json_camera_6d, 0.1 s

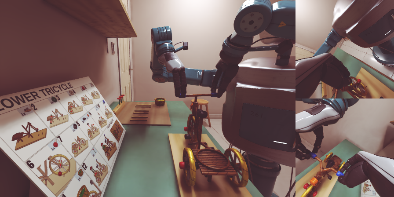R 107 -19 460, 22 94 27, 1 27 -96, 6, tips 15 35 124, 21 60 125, 4 51 122. L 236 -20 460, -20 94 26, -23 22 -95, 8, tips 15 -34 124, 21 -52 124, 4 -61 125. Base. Camera 1121, -1 -97 -25
{"right": {"position": [0.107, -0.019, 0.460], "rotation": [0.976, -0.211, -0.046, 0.013, 0.269, -0.963], "gripper": 0.006, "thumb": [0.015, 0.035, 0.124], "index": [0.021, 0.060, 0.125], "middle": [0.004, 0.051, 0.122]}, "left": {"position": [0.236, -0.020, 0.460], "rotation": [0.953, 0.248, -0.171, -0.227, 0.216, -0.950], "gripper": 0.008, "thumb": [0.015, -0.034, 0.124], "index": [0.021, -0.052, 0.124], "middle": [0.004, -0.061, 0.125]}, "base": [0.000, 0.000, 0.000]}

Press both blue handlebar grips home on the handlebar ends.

{"right": {"position": [0.108, -0.020, 0.462], "rotation": [0.976, -0.206, -0.066, -0.009, 0.269, -0.963], "gripper": 0.000, "thumb": [0.016, 0.043, 0.121], "index": [0.021, 0.060, 0.125], "middle": [0.005, 0.043, 0.116]}, "left": {"position": [0.235, -0.019, 0.459], "rotation": [0.948, 0.254, -0.191, -0.248, 0.215, -0.945], "gripper": 0.008, "thumb": [0.015, -0.033, 0.124], "index": [0.021, -0.052, 0.124], "middle": [0.004, -0.061, 0.125]}, "base": [0.000, 0.000, 0.000]}
